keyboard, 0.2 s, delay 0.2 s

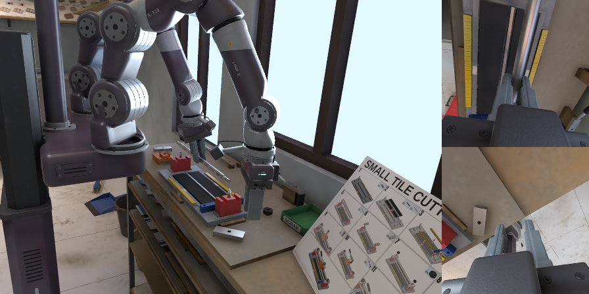R 93 353 654, 0 100 0, 12 0 -99, 28. L -48 367 1018, 18 98 11, 85 -21 48, 13. Base. Camera 497, 2 30 95, 100 -6 0

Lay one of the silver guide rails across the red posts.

L> f8 s4 x13
